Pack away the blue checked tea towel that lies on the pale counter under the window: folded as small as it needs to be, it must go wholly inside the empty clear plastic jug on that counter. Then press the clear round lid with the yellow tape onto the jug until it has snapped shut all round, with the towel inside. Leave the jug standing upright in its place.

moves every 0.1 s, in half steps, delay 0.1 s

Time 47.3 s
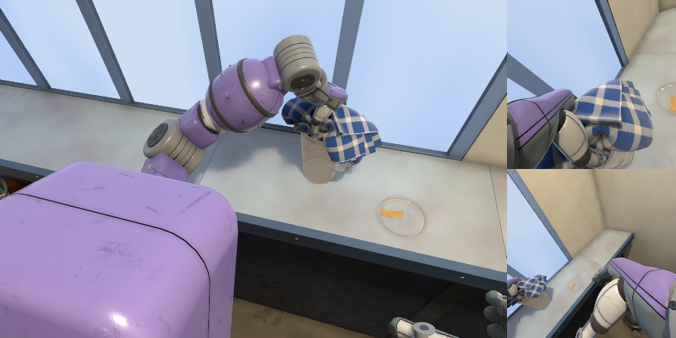C551 R542585272465566566594527523096t515488623i521606624m504606625r487607622e561592179 L533631382495600495428493431052t515487624i521420626m504419625r487417621e455622363

L500468500502500499500r499499500
L500458500r500505501
L500454496502500499500r501506501e510474497
L500450491502500499500
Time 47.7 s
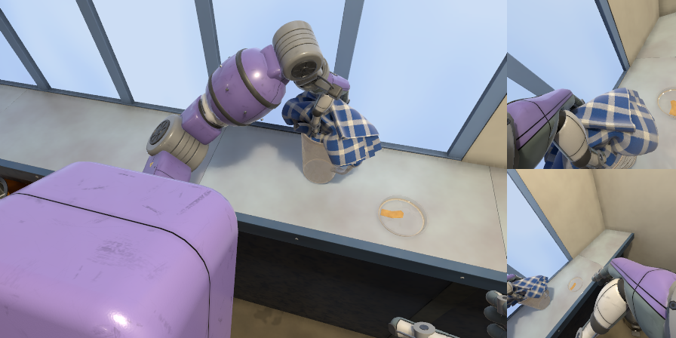C551 R543585272465566566594527523096t515488623i521606624m504606625r487607622e561592179 L533622382496600496428494431053t515487624i521420626m504419625r487417622e457618362

L497450486502500499500t500499500
L496448481501500497500
L497458483
L498472488502500499500
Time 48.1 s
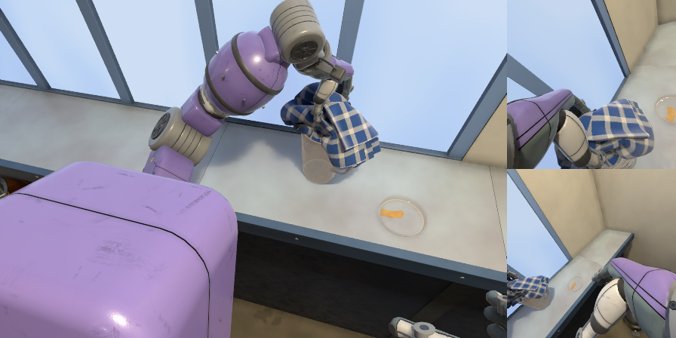C551 R543585272465566566594527523096t515488623i521606624m504606625r487607622e561592179 L532613379497600497428496431052t515487624i521420626m504419625r487419622e459614361

L499488494
L499496498
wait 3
Lt510512500i500497500m500498500r500497500
Lt511514501
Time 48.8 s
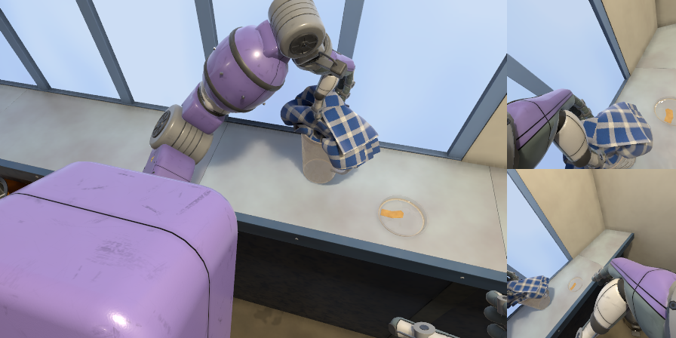C551 R543585272465566566594527523096t515488623i521606624m504606625r487607622e561592179 L532611378497600498428496431052t515487624i521420626m504419625r487419622e460612361

Lt511519499i500498500
Lt510518497
Lt510519495
Lt510516494
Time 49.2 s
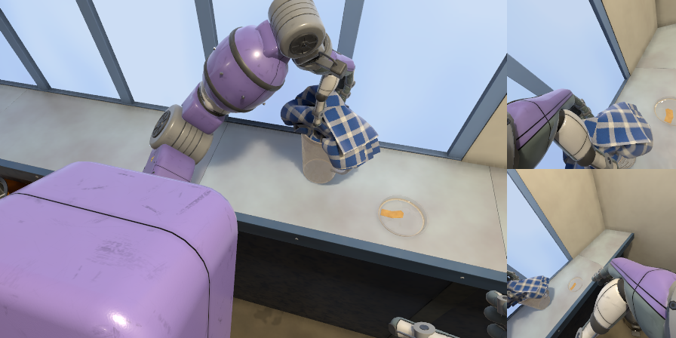C551 R543585272465566566594527523096t515488623i521606624m504606625r487607622e561592179 L532611378497600498428496431073t528506624i521417626m504417625r487416622e460612361

Lt511513493
Lt511508494
Lt509505496
Lt509502497
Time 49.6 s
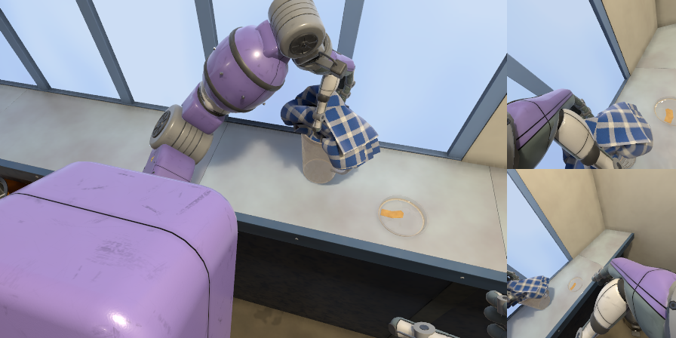C551 R543585272465566566594527523096t515488623i521606624m504606625r487607622e561592179 L532611378497600498428496431092t543524616i521417626m504417625r487416622e460612361

Lt511501496
Lt512502494
Lt513502494
L494506494498500501500t511500495
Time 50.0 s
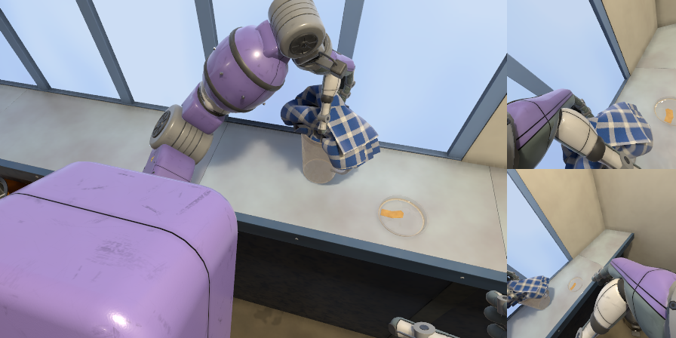C551 R543585272465566566594527523096t515488623i521606624m504606625r487607622e561592179 L532611378497600498428496431092t555524612i521417626m504417625r487416622e460612361

L490514487497500504500t508500496e483498503
L484528479496500505500t510501493e471500505
L480538477494500506500t510500494
L484550484
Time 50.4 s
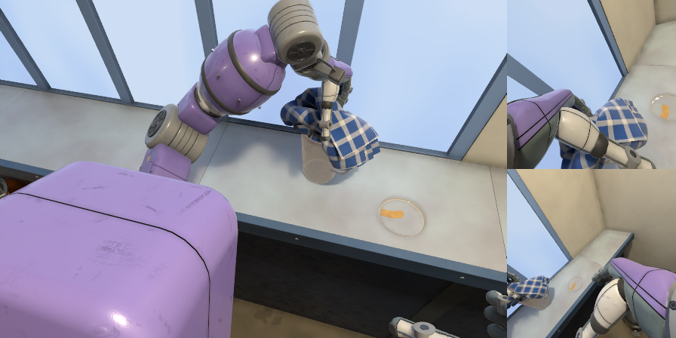C551 R543585272465566566594527523096t515488623i521606624m504606625r487607622e561592179 L530614375495600496428494431091t567523607i521417626m504417625r487416622e457612361

L493556492t507499496
L499558498t510498494
L500558500t510498493
L499558503t510498493r500501500
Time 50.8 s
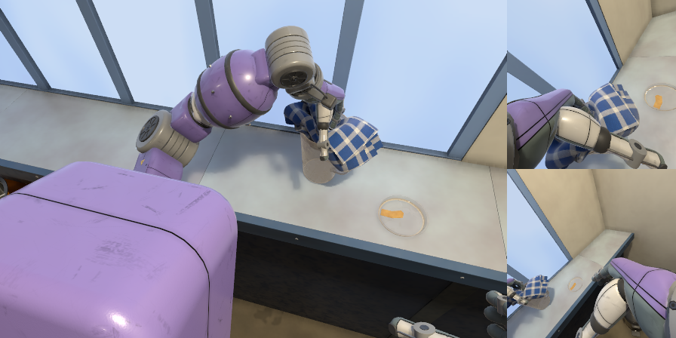C551 R543585272465566566594527523096t515488623i521606624m504606625r487607622e561592179 L528625373494600495428492431089t578521601i521417626m504417625r487416622e452617363

L499554503t509500491
L502554503t508499492
L502552503t508499491
L502552503t506499494
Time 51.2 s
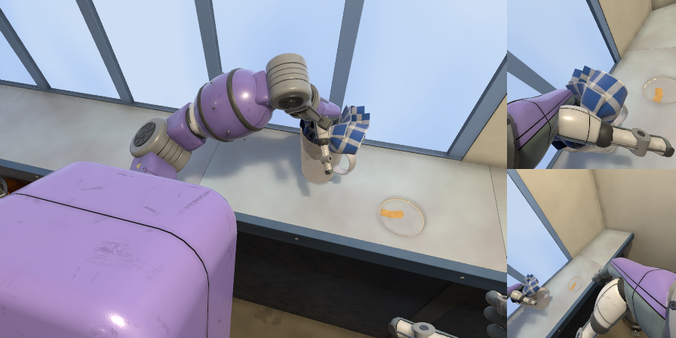C551 R542585272465566566594527523096t515488623i521606624m504606625r487607622e561592179 L528635374494600495428492431085t591518592i520417625m504417625r488416622e448622363

L501552502t506498495
L501544502t506498494
L501532502t508497491
L501518502t508499489
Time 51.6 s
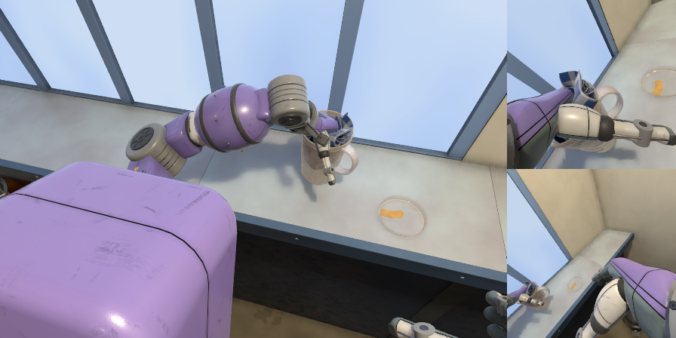C551 R542585272465566566594527523096t515488623i521606624m504606625r487607622e561592179 L529645374494600495428492431081t599513586i520417625m504417625r488416621e445625363

Lt508498489
Lt507498488
Lt507498487
Lt506499487
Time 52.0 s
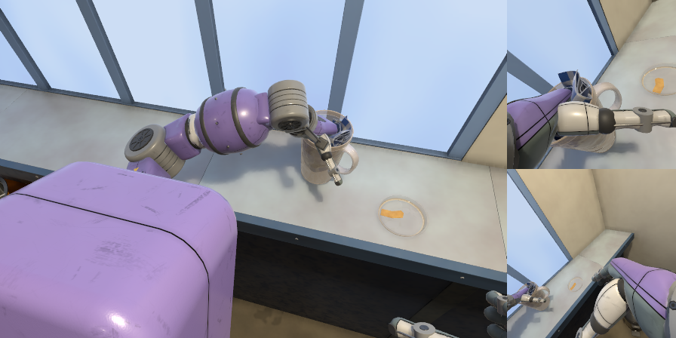C551 R542585272465566566594527523096t515488623i521606624m504606625r487607622e561592179 L529647374494600494428492431075t610507572i520417625m504417625r488416622e444626363

L500500500t505498491
L500490500t504496491
L500478500500500500500t504496490
L500460500502500499500t505497487e507482501
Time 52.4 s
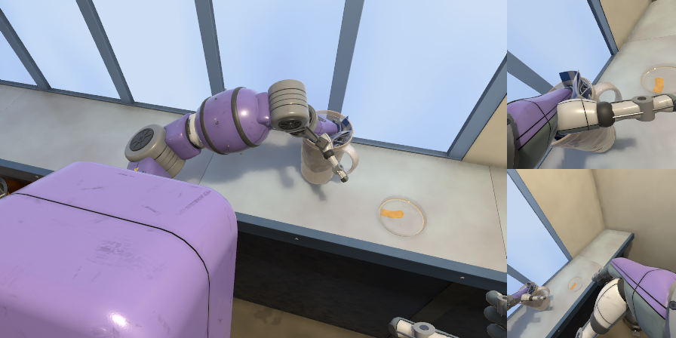C551 R543585272465566566594527523096t515488623i521606624m504606625r487607622e561592179 L529646374494600494428491431069t616501560i520417626m504417625r488416622e445625363

L500446500503500496500t504496488
L500438500504500495500t503497490
L500438500t502498488
L500436500503500498500t502496490
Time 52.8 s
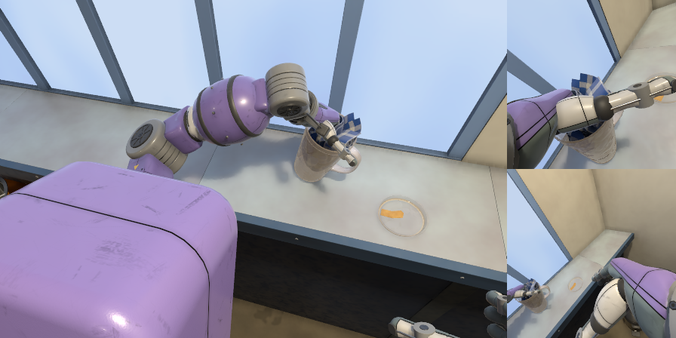C551 R542585272465566566594527523096t515488623i521606624m504606625r487607622e561592179 L529637374496600496428494431065t621497547i521417626m504417625r487416622e446622363

L503438501505500497500t502496492
L502434503504500495500
L502432503504500495500
L502446503t500501498
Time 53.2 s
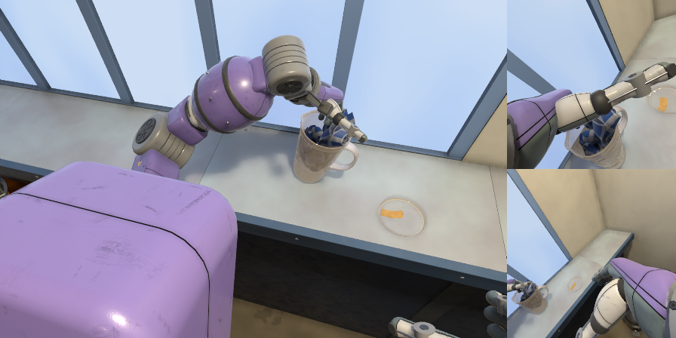C551 R543585272465566566594527523096t515488623i521606624m504606625r487607622e561592179 L529621375499600499428498431059t623491537i521417626m504417625r487417622e452616363

L504466503502500499500
L501484502
hold
hold
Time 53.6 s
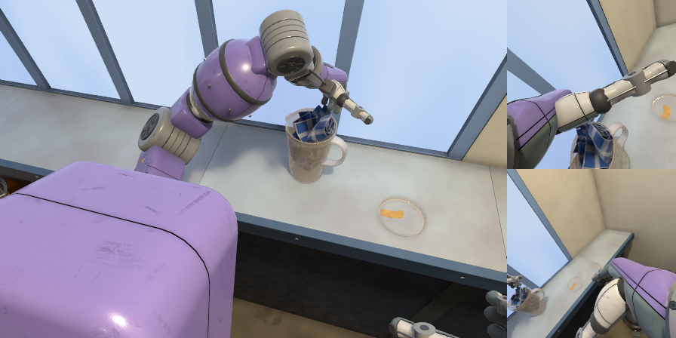C551 R543585272465566566594527523096t515488623i521606624m504606625r487607622e561592179 L529615375500600500428499431060t623492535i521417626m504417625r487417622e454614362

L500500500
hold
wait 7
L498502501502506499500
L497502504502512499500
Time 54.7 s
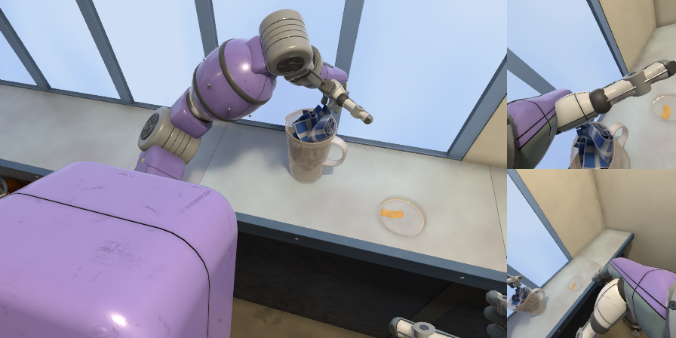C551 R543585272465566566594527523096t515488623i521606624m504606625r487607622e561592179 L529615375500600500428500431060t623492535i521417626m504417625r487417622e454614362

L495506507501522497500
L493508508499530498500
L493510508501536497500e471506502
L493510508501538497500
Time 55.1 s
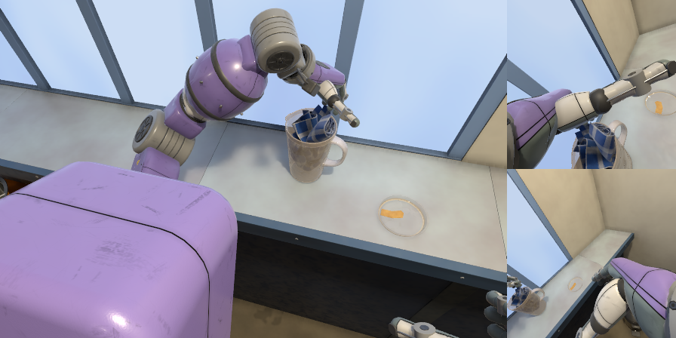C551 R543585272465566566594527523096t515488623i521606624m504606625r487607622e561592179 L528616376501600500417501445060t623492535i521417626m504417625r487417622e451616363

L491510509501536497500
L492512507500536500500
L492510507502536499500
L495512507501534497500
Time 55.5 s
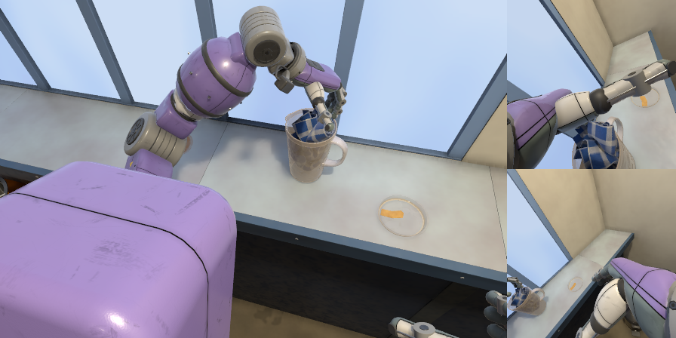C551 R542585272465566566594527523096t515488623i521606624m504606625r487607622e561592179 L527619378502600501405502469060t623492535i521417626m504417625r487417622e446617363

L494520506499524498500
L494530506500514500500
L493538504
L494542501500502500500
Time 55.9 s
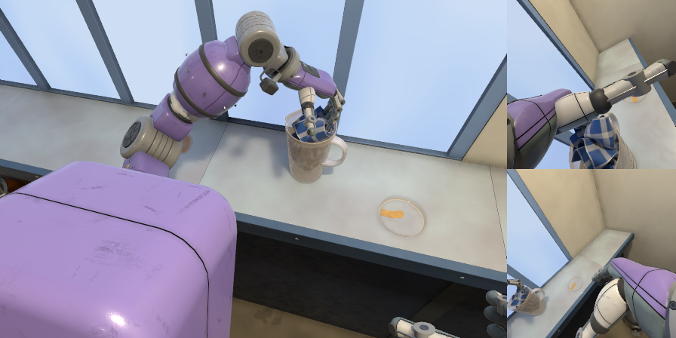C551 R543585272465566566594527523096t515488623i521606624m504606625r487607622e561592179 L525624379503600501401503485060t623492535i521417626m504417625r487417622e442621363

L488540502499500503500
L483536503498500505500
L480532505498500508500
L480534505497500511500
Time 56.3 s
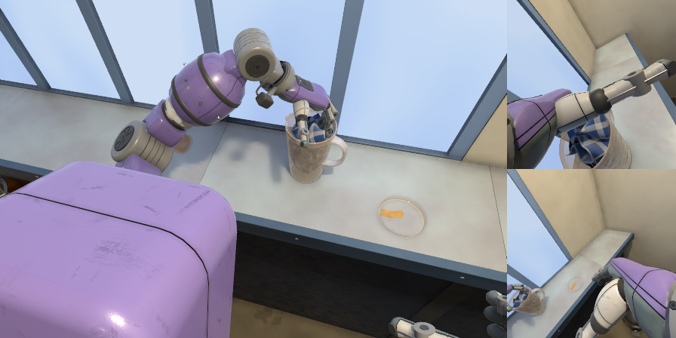C551 R542585272465566566594527523096t515488623i521606624m504606625r487607622e561592179 L523631380501600500401501485060t623492535i521417626m504417625r487417622e438622363

L481534504499500510500
L488536502
L491538500499500503500
L493540499498500505500
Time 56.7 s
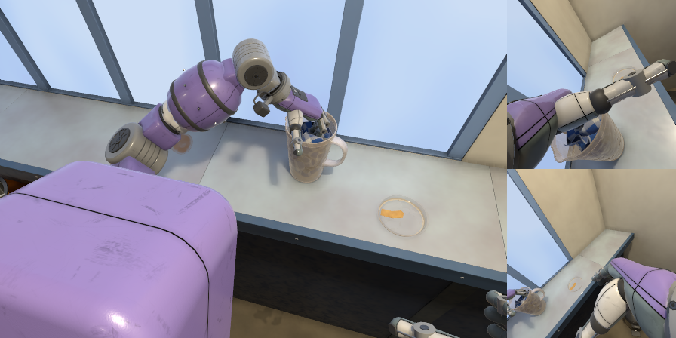C551 R543585272465566566594527523096t515488623i521606624m504606625r487607622e561592179 L519640380495600499401495485060t623492535i521417626m504417625r487417622e434624362

L496534500
L497528502
hold
L497508499499500503500
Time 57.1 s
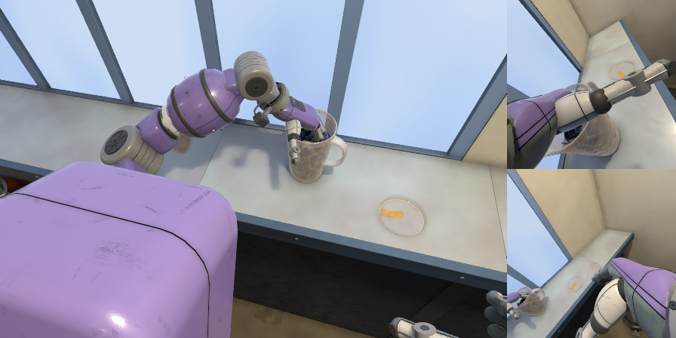C551 R543585272465566566594527523096t515488623i521606624m504606625r487607622e561592179 L518644381494600499401494485060t623492535i521417626m504417625r487416622e432625362

hold
L500504500
hold
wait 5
L500494500
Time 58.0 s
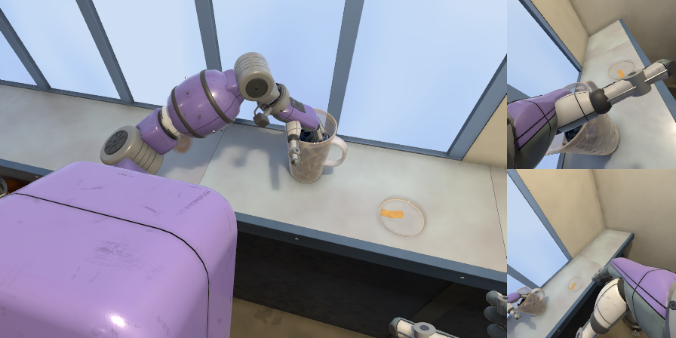C551 R543585272465566566594527523096t515488623i521606624m504606625r487607622e561592179 L518645380493600499401493485060t623492535i521417626m504417625r487416622e432625362

L500482500
L500474500
L500468500
L500462500500496500500
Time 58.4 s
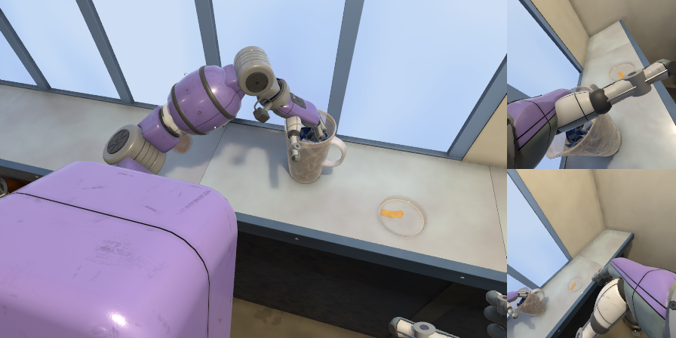C551 R543585272465566566594527523096t515488623i521606624m504606625r487607622e561592179 L518641380493600499401493485060t623492535i521417626m504417625r487417622e434624362

L500456500501492497500e510484501
L501452502501488497500
L504446503501482497500
L509454504501466497500
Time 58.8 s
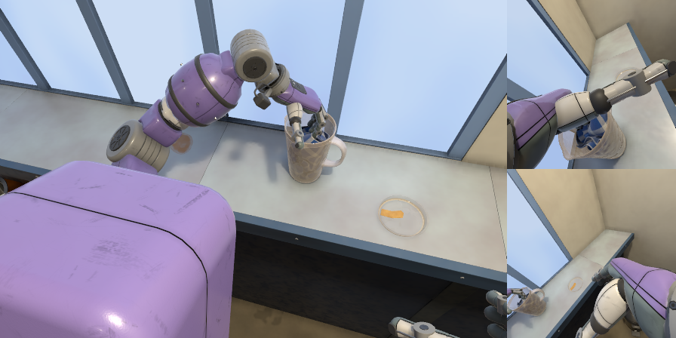C551 R542585272465566566594527523096t515488623i521606624m504606625r487607622e561592179 L518632381494600499403494478060t623492535i521417626m504417625r487417622e436622362

L514462508503452496500
L517472509503446496500
L519476510503444496500
L522478511503442498500
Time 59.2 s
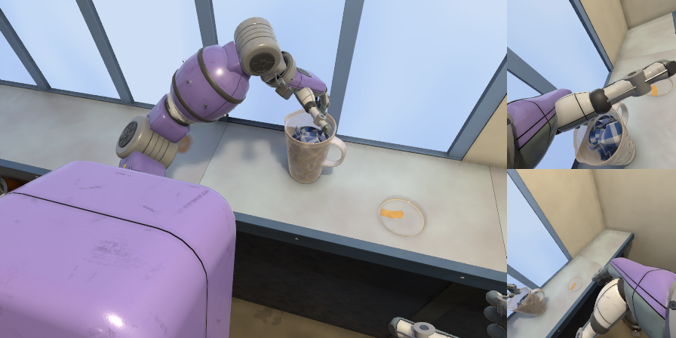C551 R542585272465566566594527523096t515488623i521606624m504606625r487607622e561592179 L521624382497600498416497446060t623492535i521417626m504417625r487417622e442619363

L520478512503444498500
L517482509503454498500
L510488506503468498500
L504494503502484499500
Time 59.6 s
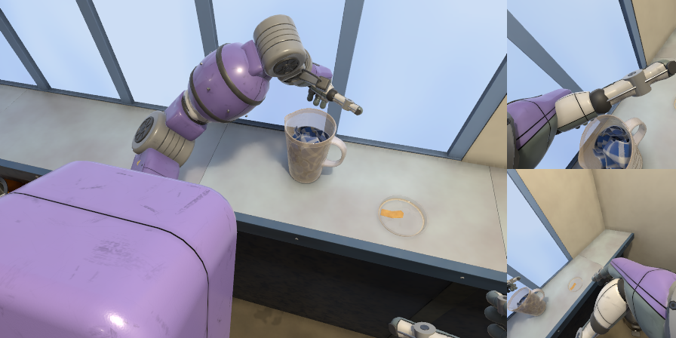C551 R543585272465566566594527523096t515488623i521606624m504606625r487607622e561592179 L525620385500600500442500418060t623492535i521417626m504417625r487417622e451617363

L503498501
hold
hold
Lt500502502i500499500m500499500r500499500
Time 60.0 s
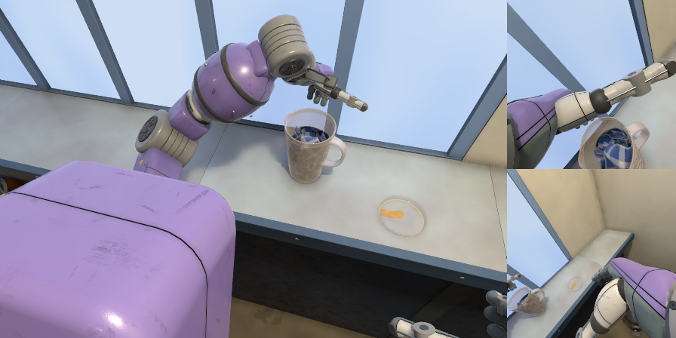C551 R543585272465566566594527523096t515488623i521606624m504606625r487607622e561592179 L526619385500600500444500417060t623492535i521417626m504417625r487417622e452616362

Lt491516524i500488498m500488499r500489499
Lt473530545i500471493m500468493r500467492
Lt449538555i500461486m500458486r500456484
Lt427530547i500465483m500468487r500466485
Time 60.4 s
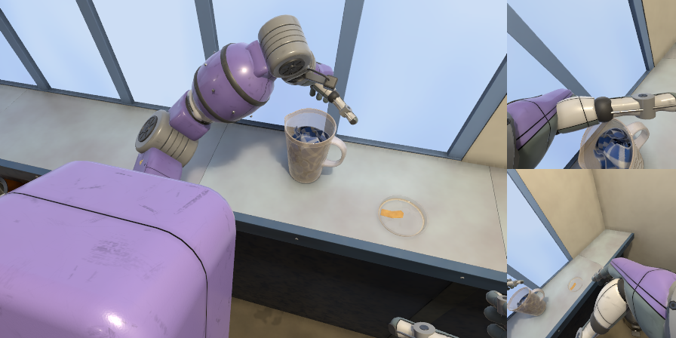C551 R543585272465566566594527523096t515488623i521606624m504606625r487607622e561592179 L526619385500600500444500417096t600519578i521391620m504389620r487388616e452616362

Lt416517529m500484491
Lt440506513m500492494r500494495
Lt469501502
Lt491500498
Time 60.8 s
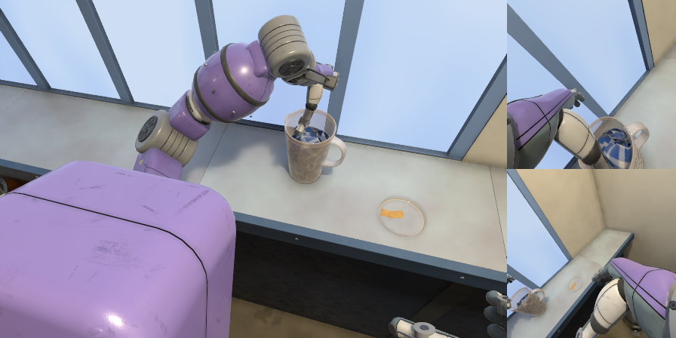C551 R543585272465566566594527523096t515488623i521606624m504606625r487607622e561592179 L526619385500600500444500417096t520536609i521371607m504372610r487370605e452616362

hold
L500502500t498496503i500503503m500503503r500503503
L499510498t499490507i500508507m500509507r500508507e489498501
L498520497t499488510i500512510m500512510r500511510
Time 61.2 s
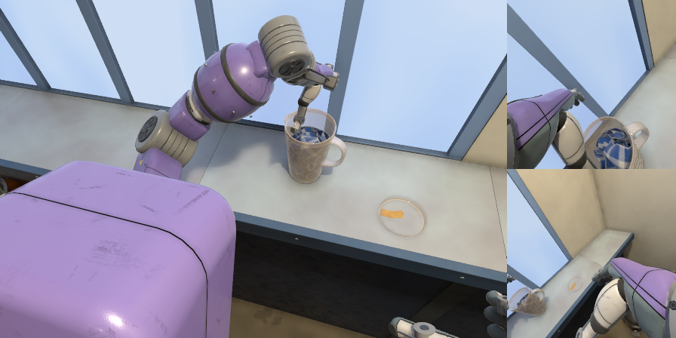C551 R543585272465566566594527523096t515488623i521606624m504606625r487607622e561592179 L526620385500600500444500417096t516535608i521372608m504371610r487371606e452617362

L496530497t499490507i500511508m500511508r500511509
L497536495t500494504i500506504m500505504r500505504
L498540497t500499501m500501500r500504502
L499536498t500498500i500505502m500502500
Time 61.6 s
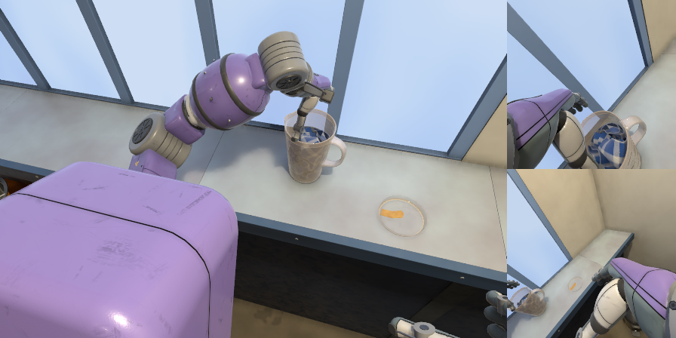C551 R542585272465566566594527523096t515488623i521606624m504606625r487607622e561592179 L525626384500600500444500417096t515523617i521383617m504383619r487382615e449618363

L500530500t500504497i500501501m500501501
L500522500t500501500
L499514498t500497502i501500500m500500501
Lt500486506i500507503m500504501
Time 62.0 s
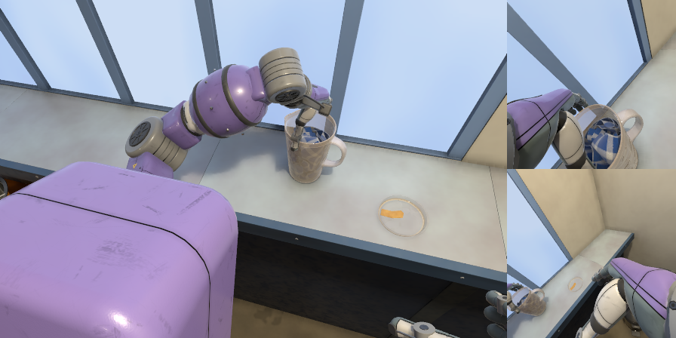C551 R542585272465566566594527523096t515488623i521606624m504606625r487607622e561592179 L525632384500600500444500417096t515524616i521384618m504383619r487383615e446621363

L500500500t500499500i500499500m500501500
Li500498499
Lt500504499i500499500m500501502r500502502
Lt500495504i500507505m500507505r500508505
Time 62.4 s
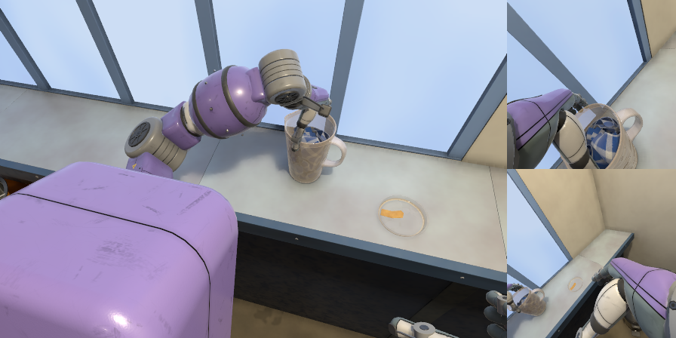C551 R543585272465566566594527523096t515488623i521606624m504606625r487607622e561592179 L525632384500600500444500417096t515521618i521385619m504385619r487383615e446621363

Lt500490505i500511506m500511505r500512506
Lt500489505i500513506m500512504r500513504
Lt500495501i500506502m500499499r500507502
Lt500490503i500505502m500497499
